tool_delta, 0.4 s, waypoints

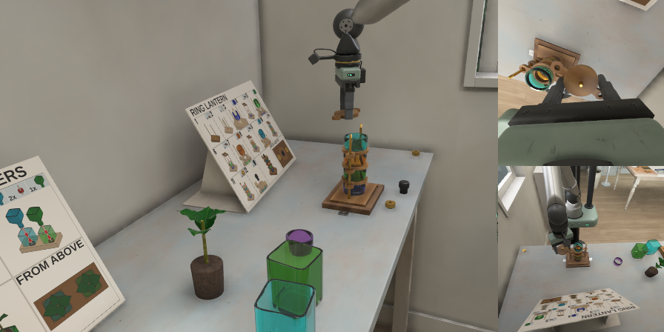R 247 279 1142, 0 100 0, 4 0 100, 64. Base. Camera 489, -2 34 94, 100 6 0

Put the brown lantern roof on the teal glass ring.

R494414482501500471495 B500500500
